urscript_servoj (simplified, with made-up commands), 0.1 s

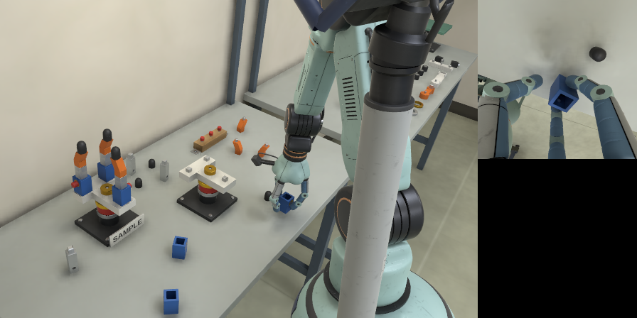R joints 36 16 140 19 17 40, 228 -187 854, 1 0 -100, -7 -100 0, 37, tips 0 -32 146, 21 11 150, -22 11 151. Torso joints 253. Base. Camera -135 672 1609, 43 -70 -57, -81 -58 11
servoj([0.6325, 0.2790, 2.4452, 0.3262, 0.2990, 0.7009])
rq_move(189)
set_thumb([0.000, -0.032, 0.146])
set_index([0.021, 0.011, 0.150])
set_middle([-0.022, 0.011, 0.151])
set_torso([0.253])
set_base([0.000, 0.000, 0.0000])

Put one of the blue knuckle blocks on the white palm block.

servoj([0.5577, 0.2404, 2.3579, 0.2168, 0.4124, 0.6359])
rq_move(216)
set_thumb([0.000, -0.032, 0.147])
set_index([0.013, 0.009, 0.148])
set_middle([-0.014, 0.009, 0.149])
